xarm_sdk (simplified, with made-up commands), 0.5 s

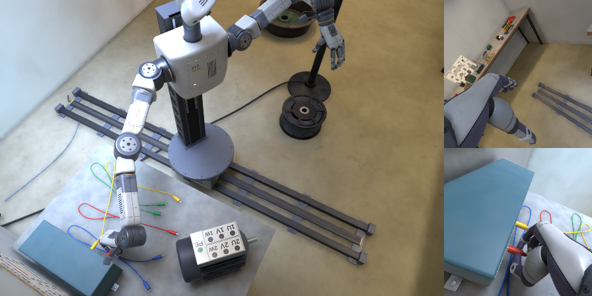R 541 -694 49, 13 -28 -95, -91 -42 0, 1, tips 17 35 106, 18 57 107, 6 45 62, -10 43 56, -22 42 51. L 429 402 387, 0 0 -100, -100 0 0, 96, tips 15 12 123, 21 -106 124, 4 -106 125, -13 -107 122, -28 -104 102. Base. Camera 1029 -493 1289, -44 29 -85, 55 83 -1
right.set_servo_cartesian([541.3, -694.0, 49.3, -179.9, -17.8, -65.0])
right.set_gripper_position(12)
right.move_thumb(17.5, 34.9, 105.6)
right.move_index(18.5, 57.0, 107.4)
right.move_middle(6.5, 45.4, 62.2)
right.move_ring(-10.5, 43.1, 55.6)
right.move_little(-22.1, 42.0, 50.7)
left.set_servo_cartesian([428.9, 401.6, 387.4, -180.0, 0.0, -90.0])
left.set_gripper_position(850)
left.move_thumb(15.0, 12.0, 123.1)
left.move_index(21.1, -105.6, 124.2)
left.move_middle(4.0, -106.2, 125.3)
left.move_ring(-12.5, -106.9, 121.5)
left.move_little(-28.1, -104.4, 102.2)
base.move(0.0, 0.0, 0.0)

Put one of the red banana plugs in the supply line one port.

right.set_servo_cartesian([545.2, -700.6, 52.0, -179.8, -18.3, -65.2])
right.set_gripper_position(0)
right.move_thumb(20.4, 50.7, 97.5)
right.move_index(22.4, 41.2, 97.5)
right.move_middle(6.5, 45.4, 62.1)
right.move_ring(-10.7, 43.5, 55.4)
right.move_little(-21.4, 41.1, 51.2)
left.set_servo_cartesian([429.3, 401.0, 387.4, -180.0, 0.0, -90.0])
base.move(-0.1, 0.0, 0.0)
